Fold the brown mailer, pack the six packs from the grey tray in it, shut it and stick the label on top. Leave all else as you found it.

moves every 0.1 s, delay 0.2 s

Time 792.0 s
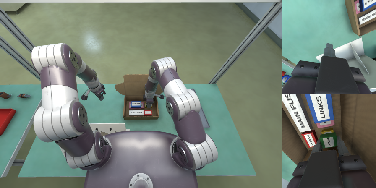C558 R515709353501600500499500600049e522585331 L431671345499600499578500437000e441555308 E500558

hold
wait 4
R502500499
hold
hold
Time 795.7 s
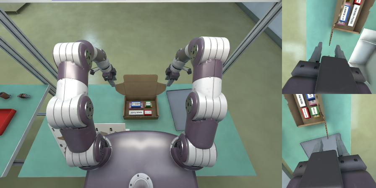C558 R545661371483599499498501600045e551557320 L452660371516599500502499400045e447559317 E500558

R496512500501500500495 L504512500500500500495
R491525502501500500490 L508524501500500500490
R490528503 L509527502
R492523503500500500482 L508522502501500500483
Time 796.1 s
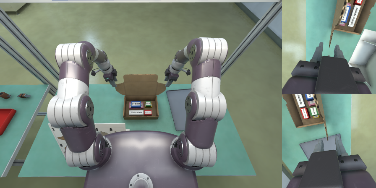C558 R544665372483599499498500600035e550558322 L453664372516599500502499400035e447561318 E500558

R495512500 L505513499
R498502498501500500489 L502503497500500500489
R500498497501501500500 L500498497
R500499498501503500500 L500498497501498500500
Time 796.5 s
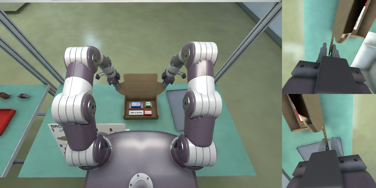C558 R541673372483599499498501600017e549564325 L456672372516599500502500400018e449566321 E500558

R500499494500510500500 L501498493501490500500
R499499488500519500500 L501498488500481500497
R497499483501529501500 L503499482500472500506
R495500480500535501500 L506499480500466500500
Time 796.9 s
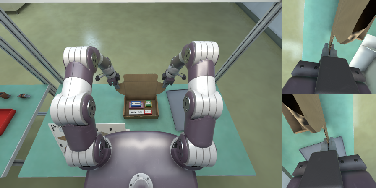C558 R541673370484599501508501600007e549563325 L456672370516599502513500401007e449565320 E500558

R493500480500538501500 L508499480500463500500
R490500483500538501500 L510499483499463500500
R488500485499539501500 L512499485499462500500
R486500488499539500500 L514499487499462500500
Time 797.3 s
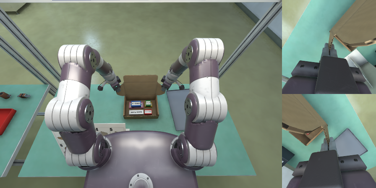C558 R539672363486599510556500583007e547558321 L458672363513599510561501420008e451560316 E500558

R485500490500538500500 L515500489500463500500
R484500492500538501500 L516500492500463500500
R483500495500537501500 L516500494499464500500
R483500497500537501500 L517500497499464500500
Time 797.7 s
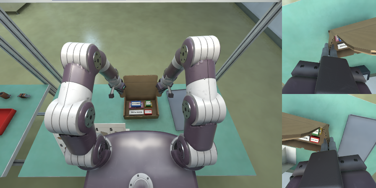C558 R534672358494599516593500538007e541554317 L464672359505599516594500467008e456556312 E500558

R483501499500535501500 L517500499500466500500
R485500501500530501505 L515500501500471500514
R493499501500513500500 L509499501500488500505
R501498500500495500511 L501497500500506500512
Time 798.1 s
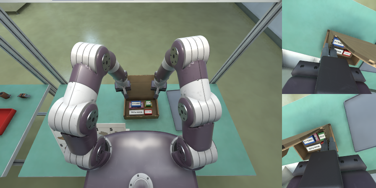C558 R527672358501599517600500490007e534554316 L470672358498599516599500515008e464556312 E500558

R508495499500482500500 L493494498500518500500
R513491498500474500508 L488491498500526499517
R516486499500468500500 L484487499500532499500
R517482501500464500503 L483483501500536500504
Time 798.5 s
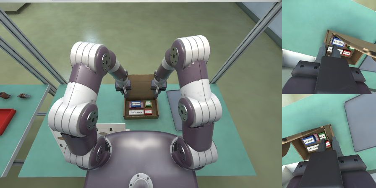C558 R527672358501599516600500490024e533553315 L471671358498599516599500514024e464555311 E500558

R518481504500462499500 L483481503500537500500
R518480506500462499500 L483480506500537500500
R518483507500463500500 L482482507500537499500
R518487509501464500504 L482487509501537499503
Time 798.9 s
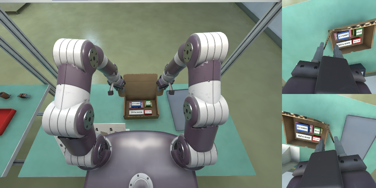C558 R535664360492599515588500548035e541549313 L462663360507599514590500457036e456551309 E500558

R519493512502463502500 L482494511502538497500
R518500514503463505503 L483500513503537494504
R514505514504466507500 L486505514504533493500
R509509514504471507507 L490509515505529493507
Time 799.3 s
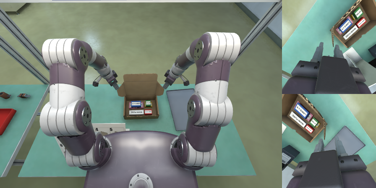C558 R543659365482598509550501587042e549549313 L454659364518598509553498415043e449551309 E500558

R502517514505476507500 L497517515506524493500
R497525515505481507507 L502524516506519492507
R494527514505486506500 L505526514505514493500
R494524512504490505500 L506524511504510495500
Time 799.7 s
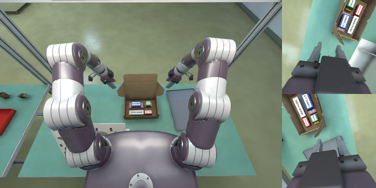C558 R546664370469595505514500599049e556558320 L451663370530595506518501402050e442560316 E500558

R497514506502495503500 L504514505502505498500
L502504500
L501499498501500500500
hold
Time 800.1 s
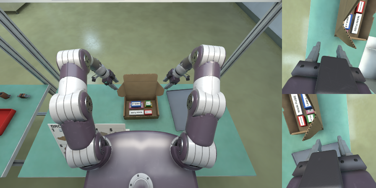C558 R544674375461592503498496600056e558569327 L453673375538593505502504400057e440570322 E500558

hold
hold
L500499500
R499500499
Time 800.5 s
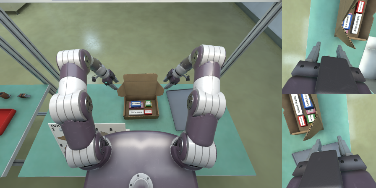C558 R544674376461592504498495600056e558569327 L453673375538592505502505400057e440570323 E500558

L500498499
hold
hold
hold
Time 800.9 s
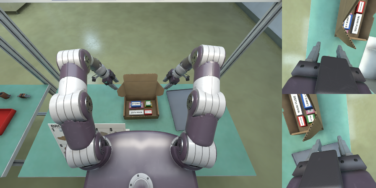C558 R544674375461592504498495600056e558569327 L453673375538592505502505400057e440570323 E500558

R493499501500499502506 L504500498500499498506
R487499502500497504510 L508499496500498496510
R484499501500497505500 L510499494500498495500
R484498498500498506500 L512499492500498494500
R484499493500498507500 L514499491501499493500
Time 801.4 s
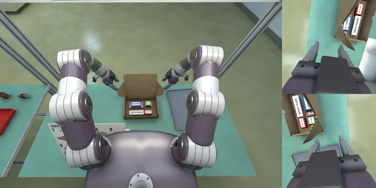C558 R541674376459591502496496600066e557570328 L455673375540591506503505400067e440570323 E500558

R485499491500499507500 L516498492501500493500
R485499492500500507500 L517499494500500493500
R484499494500500507490 L517500496500500493489
R484500495500499507500 L516500497500500493500
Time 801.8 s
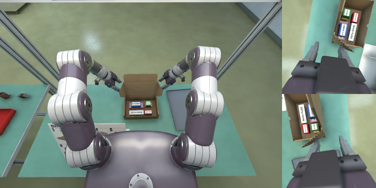C558 R534674374450587501494495600066e556571329 L461673372548587507506505400067e441570322 E500558

R485501495500500507479 L515500496500500493476
R487501494500500506500 L513501495501500494500
R489501494500500504481 L511502495501500496480
R492501495 L509502496500500498500
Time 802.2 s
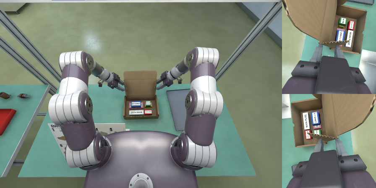C558 R528674372442581501494495600037e556572329 L467673371557582507506504400039e441572323 E500558

R495502496500500501489 L507502496500500499491
R498502497 L506503496500500500491
R499502498500501500497 L505503496500500500496
L504503496
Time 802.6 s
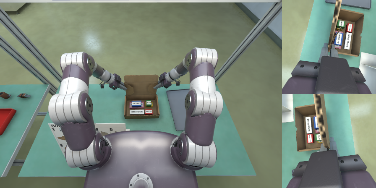C558 R525675371439579500494495600010e555573330 L470674370560580508506505400011e442573323 E500558

R499502501
hold
hold
hold
